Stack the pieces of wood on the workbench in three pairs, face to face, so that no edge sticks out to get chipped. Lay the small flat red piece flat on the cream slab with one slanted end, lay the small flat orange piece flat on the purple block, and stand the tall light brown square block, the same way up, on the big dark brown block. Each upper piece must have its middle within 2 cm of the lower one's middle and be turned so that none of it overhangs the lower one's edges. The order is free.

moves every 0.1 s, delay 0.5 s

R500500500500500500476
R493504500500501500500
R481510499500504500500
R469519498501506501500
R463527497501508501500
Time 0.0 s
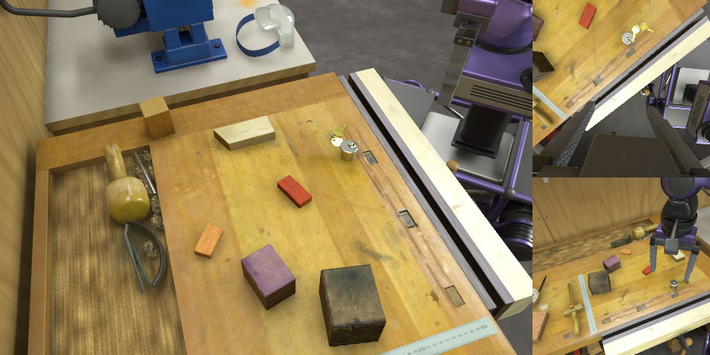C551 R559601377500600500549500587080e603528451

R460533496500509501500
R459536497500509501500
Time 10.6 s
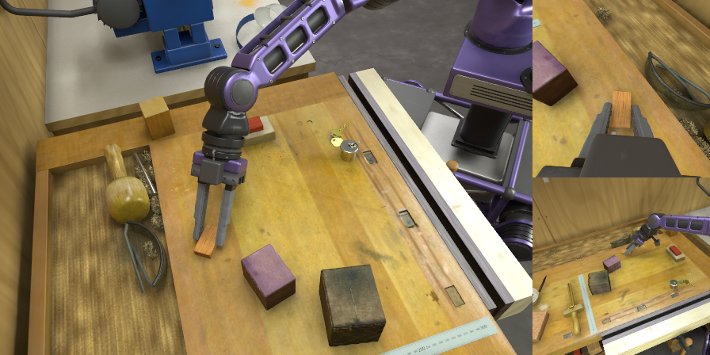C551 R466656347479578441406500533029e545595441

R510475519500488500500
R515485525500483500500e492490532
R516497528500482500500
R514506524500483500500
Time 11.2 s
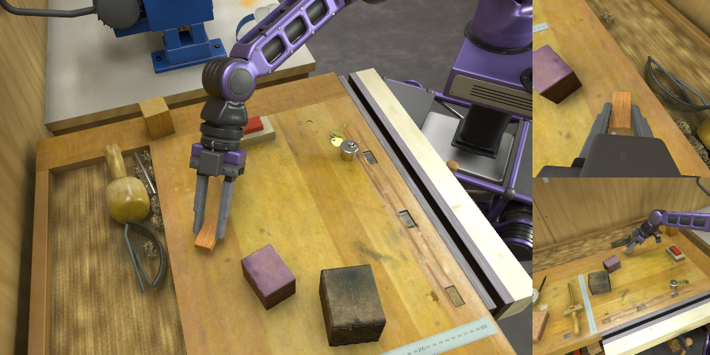C551 R467651349482578440404500529029e545592444

R501501501500499500500
hold
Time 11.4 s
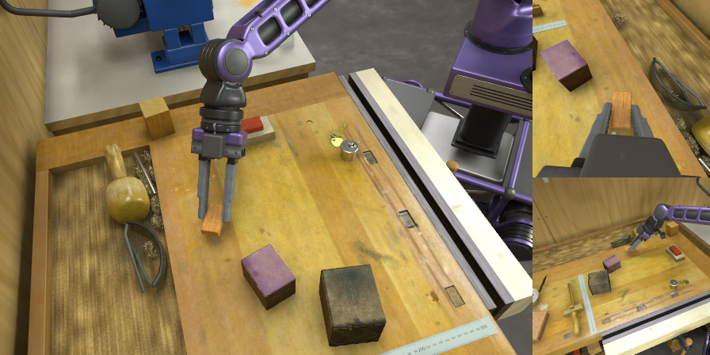C551 R470648354489578439401499517029e543589451

hold
R500507497
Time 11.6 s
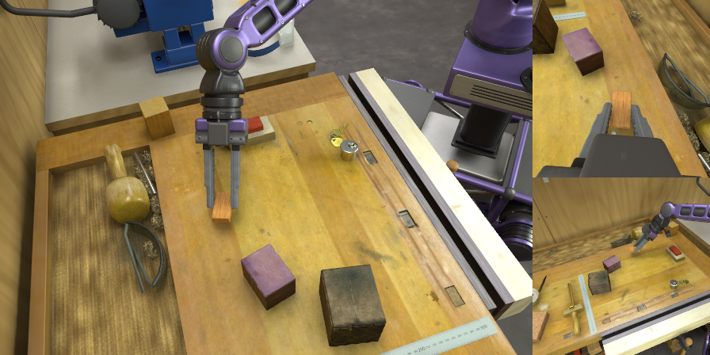C551 R473649359497578438400499504029e541589456

R500515495
R500517495
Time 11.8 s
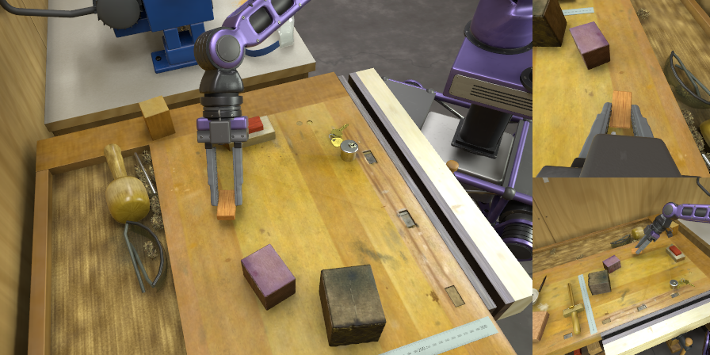C551 R474650361499578438400500501029e541590457

R500512497
R500507499
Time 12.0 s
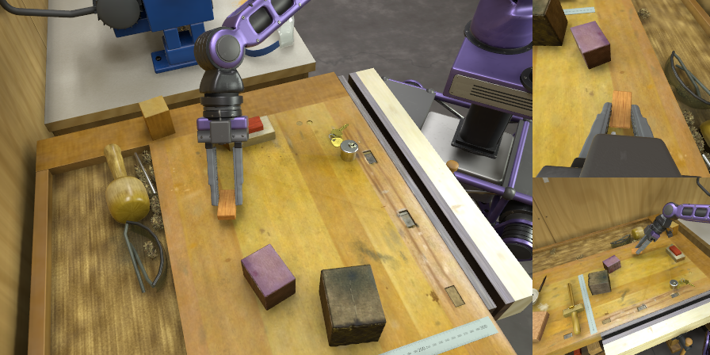C551 R474650361500578438400500501029e541590457

R500504499500501500518
R500501500
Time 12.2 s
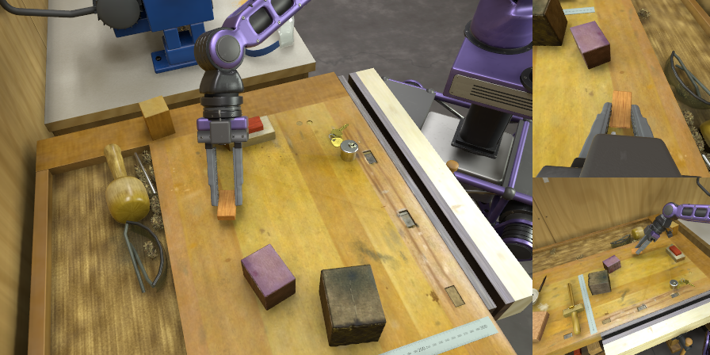C551 R474651360500578438400500501029e541591457

hold
hold
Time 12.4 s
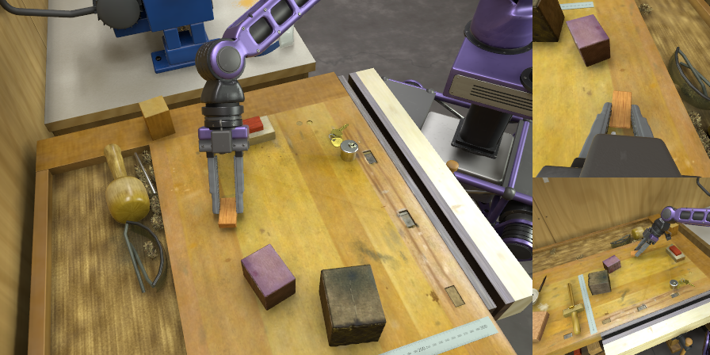C551 R474655359500578438400500501029e541593456

hold
hold
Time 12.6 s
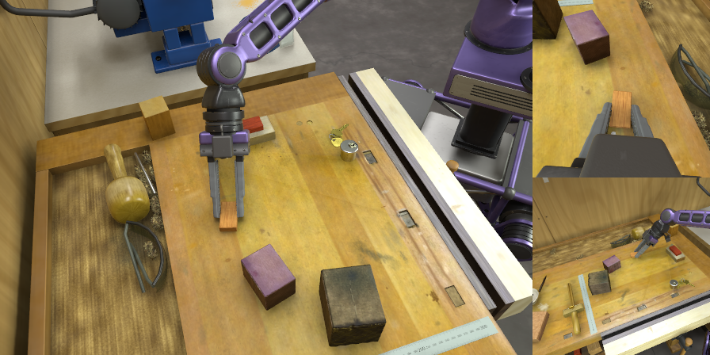C551 R474656359500578438400500501029e541594455

R500491502500501500533
R500483503500504500500
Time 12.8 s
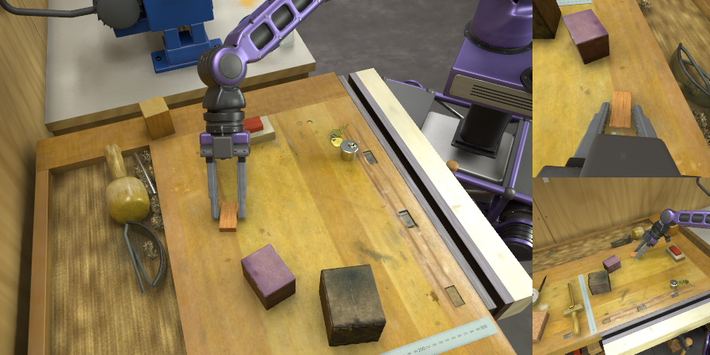C551 R474657359499578438400500501043e541594456

R500485501501510500500
R500494498501515500500
R500498497501517500500
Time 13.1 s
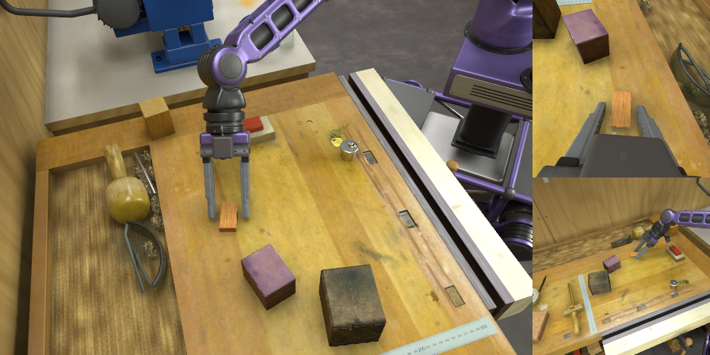C551 R474657359499578438400500501047e541594456

R500498498500518500500
R501499497500518500500
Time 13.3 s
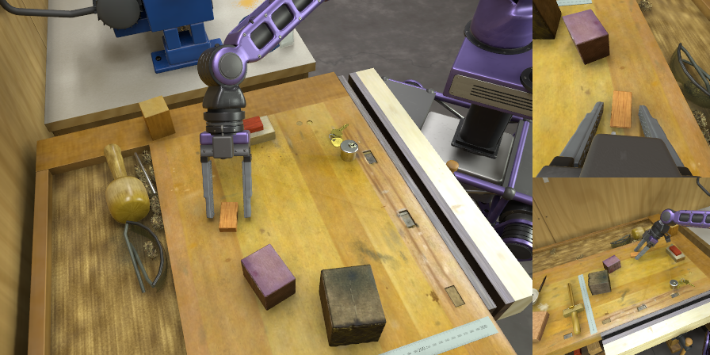C551 R474656359499578438400500502061e541593456

R501499498501518500500
R501499498501518499500
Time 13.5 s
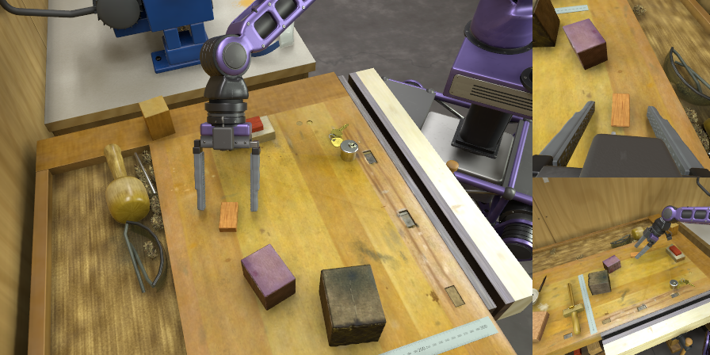C551 R474652360494578438400500509080e541588458

R501498499501518499500
R501499499501518500500
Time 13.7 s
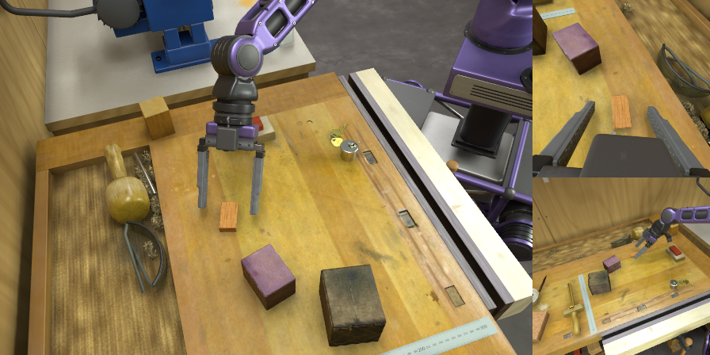C551 R474652359487579440402500522080e543582458

R502499498501518500500
R502499499501518499500
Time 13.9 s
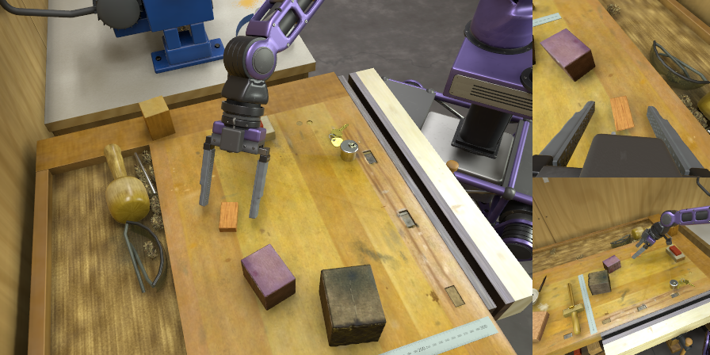C551 R474651359478579442406500535080e546577457

R501499500501519499500
R502499499501519500500
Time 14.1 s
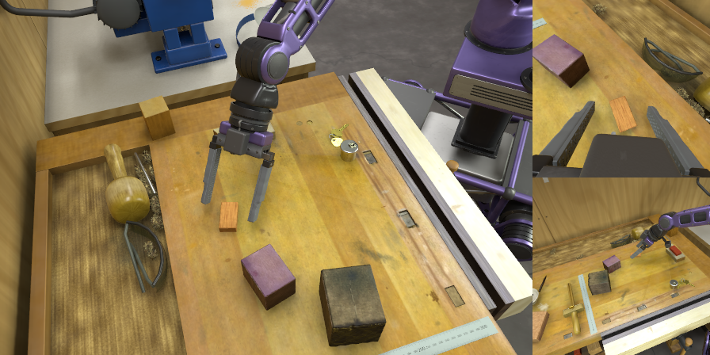C551 R475651358471579446412500547080e549571453

R502499499501518500500
R502499500501518500500
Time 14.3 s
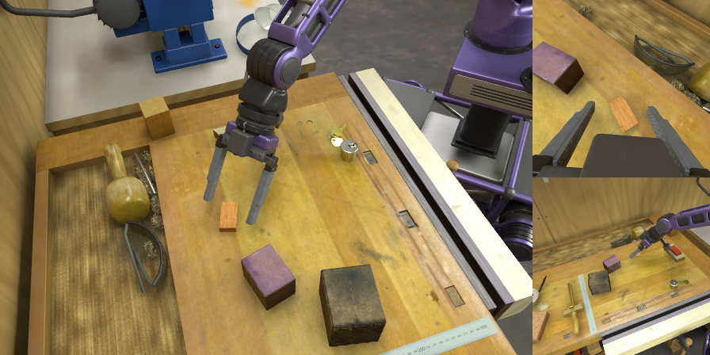C551 R475651358464579451419500559080e553567448

R501499500501518500500
R502499500501518499500
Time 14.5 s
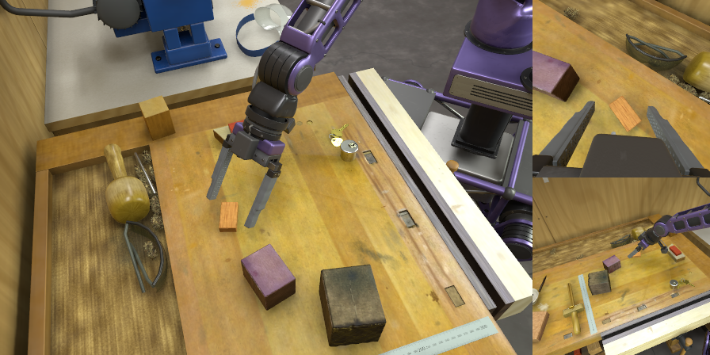C551 R475650358458580457428500569080e558564442

R502500501500519499500
R503499500500519500500
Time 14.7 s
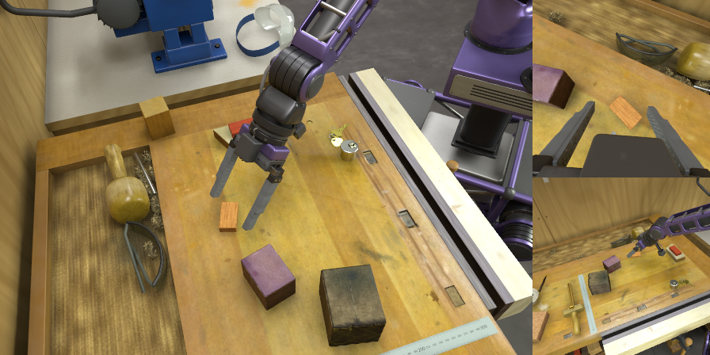C551 R475650358452580463439500579080e563562436

R503498500501518500500
R502499501501518499500
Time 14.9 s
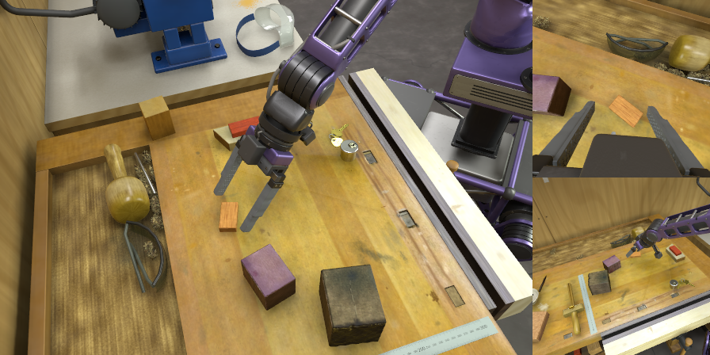C551 R475650359448580470450499586080e568561429

R502500500500517499500
R502501500500511500500
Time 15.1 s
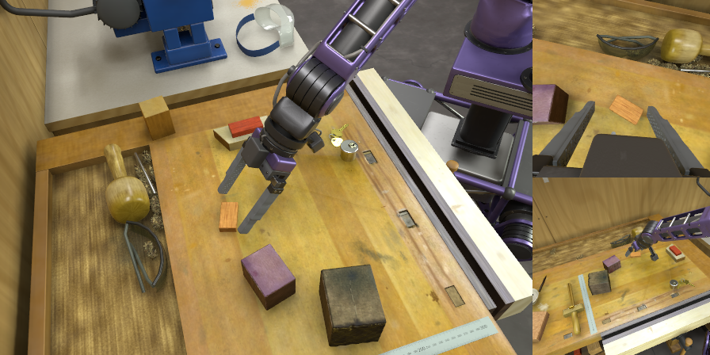C551 R475649359445580478462499592080e572562424

R501500500
hold
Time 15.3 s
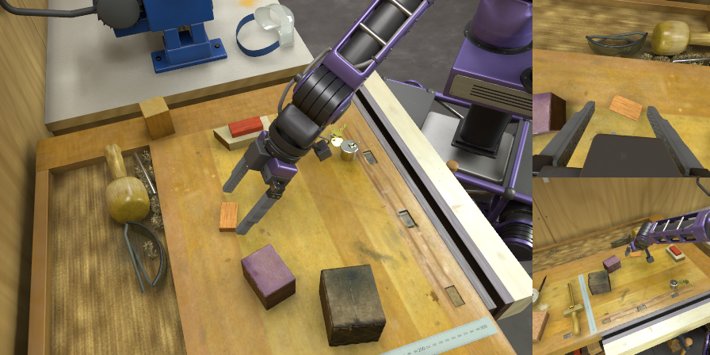C551 R476649359442580485475500597080e575564419

hold
R494507504500500500500
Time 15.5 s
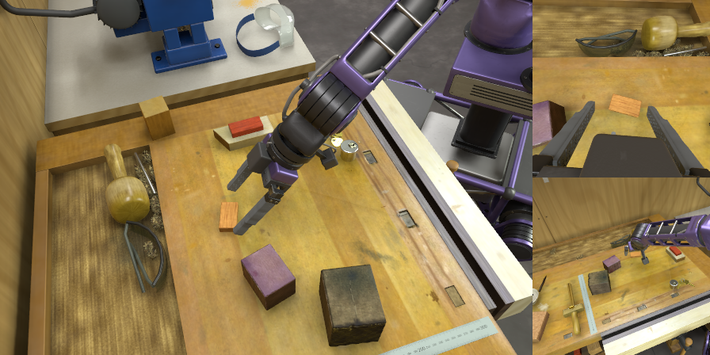C551 R476648359441581494489499599080e577567415

R488513507499501500500
R489516505
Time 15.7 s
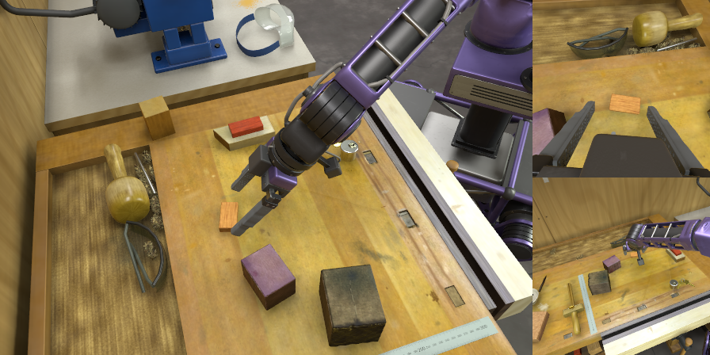C551 R477648359441581499498500600080e578570413

R495514501
R498511500
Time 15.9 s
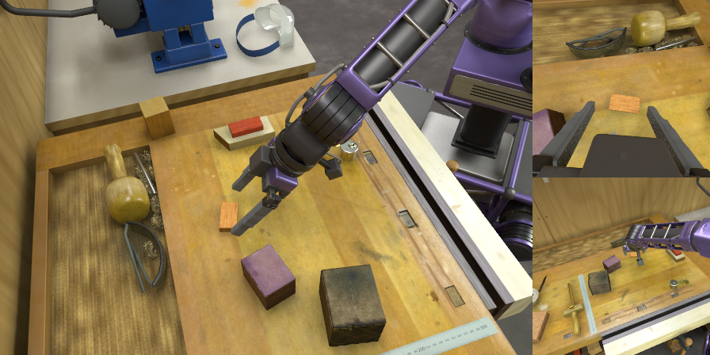C551 R477648359441581500498499600080e578570412

R499506501
hold
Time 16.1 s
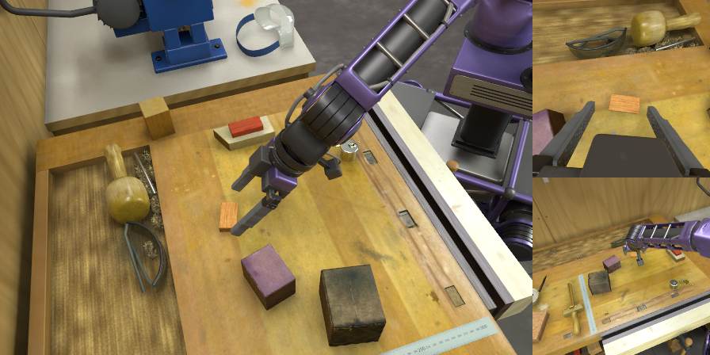C551 R476649359441581500499499600080e577570412

R500500500
hold
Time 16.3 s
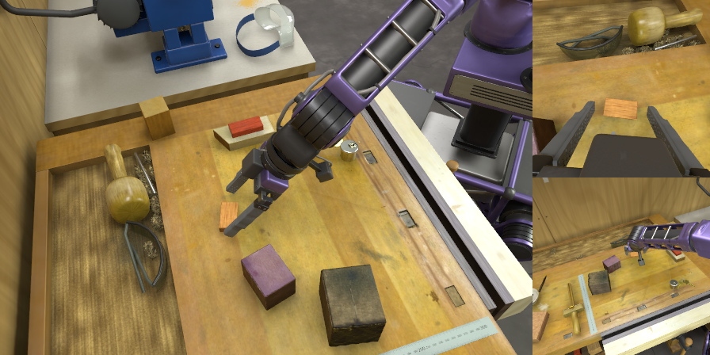C551 R474653360441581499499500600080e575573413

R500500500500500500462
hold
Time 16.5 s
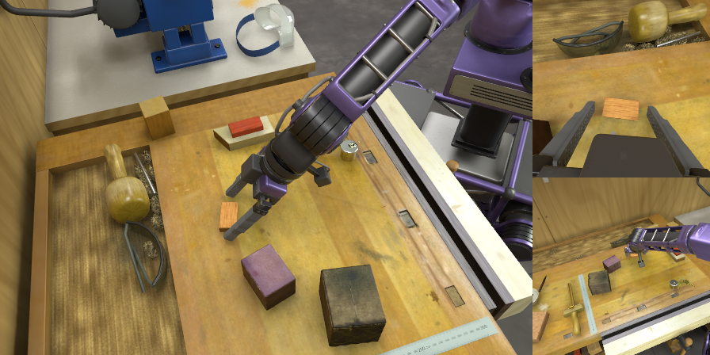C551 R473655360441581499499500600080e575574412

hold
hold
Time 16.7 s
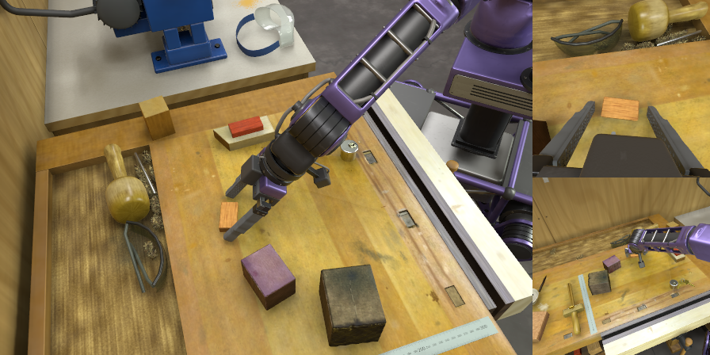C551 R473656361441581499499500600080e575574412

hold
hold
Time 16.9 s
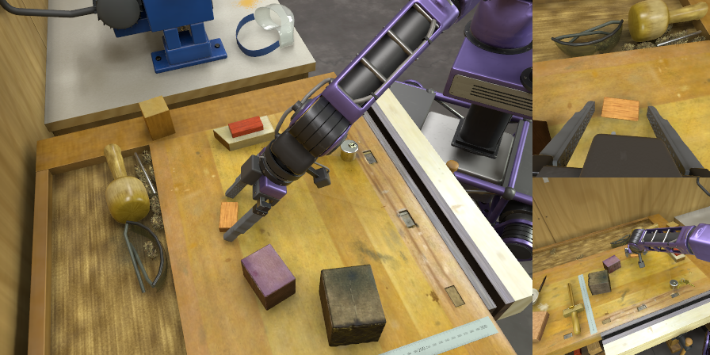C551 R473656361441581499499500600080e575574412

hold
hold
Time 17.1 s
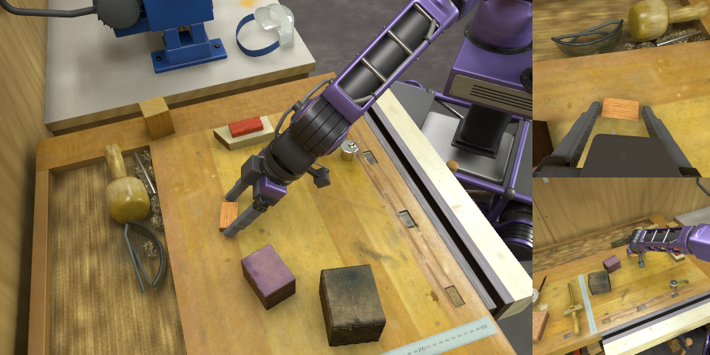C551 R473656361441581499499500600057e575574412

R503488497500498500500
R506475493500495500500
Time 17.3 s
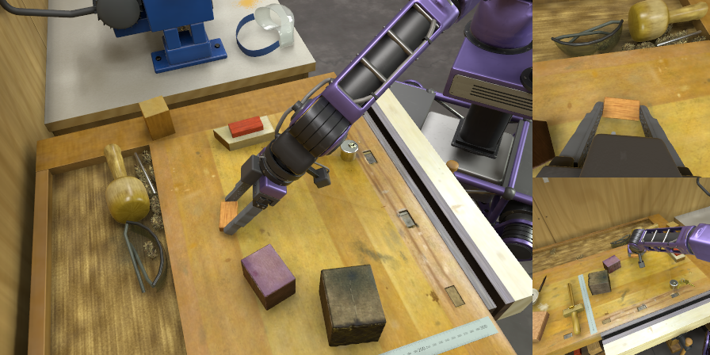C551 R473656361441581499499500600054e575574412

R511467484500490500500
R515468475500485500500
R520471467500482500500
R523476462500482500500
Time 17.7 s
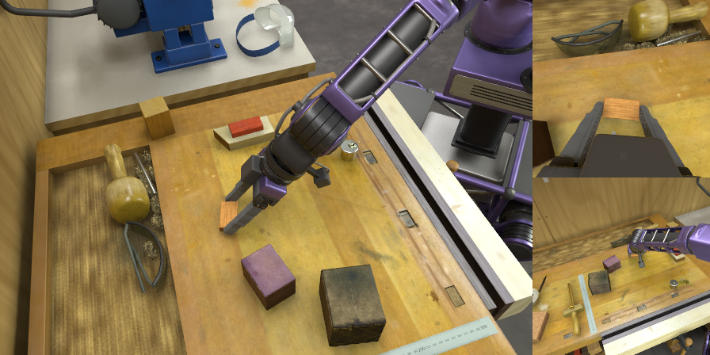C551 R473655360441581499499500600054e575574412

R524482460500482500500
R524488460500482500500
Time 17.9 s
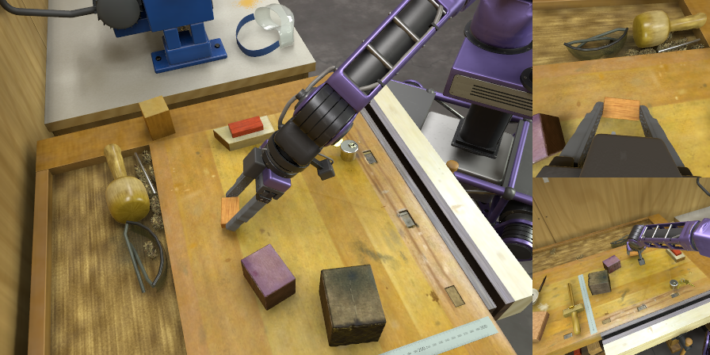C551 R475649358441581496494500600054e576571413

R521497465499484500500
R517504472499487500500
